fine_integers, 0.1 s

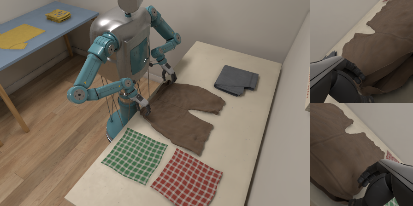R 307 -249 823, -1 0 -100, 100 0 -1, 42, tips 15 18 124, 21 75 126, 4 75 125. L 308 98 825, 0 0 -100, -100 0 0, 42, tips 15 -18 124, 21 -75 125, 4 -76 125. Base. Camera 839 -1048 1852, -35 62 -71, 87 49 0
30658,-24914,82261,-22186,-22147,145,4191,1522,1835,12446,2071,7522,12554,392,7529,12495,30848,9803,82540,22167,-22237,7,4169,1517,-1850,12420,2114,-7483,12531,399,-7555,12545,0,0,0

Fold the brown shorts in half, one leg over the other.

30642,-24906,82273,-22188,-22148,133,4197,1520,1795,12432,2059,7535,12565,455,7527,12480,30823,9803,82548,22170,-22239,11,4163,1505,-1860,12415,2115,-7538,12506,411,-7504,12510,-731,0,17
